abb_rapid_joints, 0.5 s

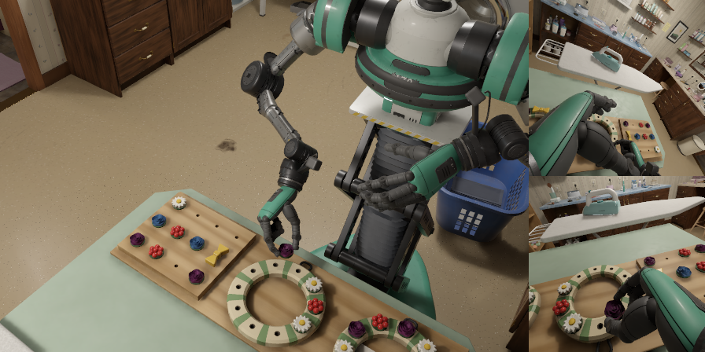R joints 16 40 -45 119 -3 -58 109, 480 -80 88, 37 57 -73, 84 -54 0, 18, tips 15 24 124, 15 68 125, 6 45 63, -10 42 56, -22 42 51. L joints 27 45 -10 132 71 -65 77, 432 76 374, -2 -90 -44, -99 -3 12, 96, tips 15 12 123, 21 -106 124, 4 -106 125, -13 -107 122, -28 -104 102. Torso joints 331. Camera 1141 282 1021, -61 -39 -69, -54 84 1
T_ROB_R: MoveAbsJ [15.6,39.8,-44.7,118.9,-3.2,-58.3,109.2], vmax, fine, tool0;
T_ROB_R: g_MoveTo 18.0;
T_ROB_R: Set_thumb [14.7,23.7,123.8];
T_ROB_R: Set_index [14.7,68.3,125.2];
T_ROB_R: Set_middle [6.2,45.3,62.6];
T_ROB_R: Set_ring [-9.8,42.5,55.9];
T_ROB_R: Set_little [-22.1,41.7,51.1];
T_ROB_L: MoveAbsJ [27.4,45.5,-10.1,131.6,71.2,-65.2,77.3], vmax, fine, tool0;
T_ROB_L: g_MoveTo 96.0;
T_ROB_L: Set_thumb [15.0,12.0,123.1];
T_ROB_L: Set_index [21.1,-105.6,124.2];
T_ROB_L: Set_middle [4.0,-106.2,125.3];
T_ROB_L: Set_ring [-12.6,-106.9,121.5];
T_ROB_L: Set_little [-28.1,-104.4,102.2];
Set_torso [330.5];

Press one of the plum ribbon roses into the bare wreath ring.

T_ROB_R: MoveAbsJ [18.6,35.5,-48.0,115.8,-3.2,-57.7,106.5], vmax, fine, tool0;
T_ROB_R: g_MoveTo 2.6;
T_ROB_R: Set_thumb [16.1,39.5,120.0];
T_ROB_R: Set_index [16.9,53.6,121.1];
T_ROB_R: Set_middle [6.3,44.5,63.2];
T_ROB_R: Set_ring [-9.9,42.3,56.0];
T_ROB_R: Set_little [-21.7,41.7,51.1];
T_ROB_L: MoveAbsJ [27.4,45.5,-10.0,131.6,71.2,-65.3,77.3], vmax, fine, tool0;
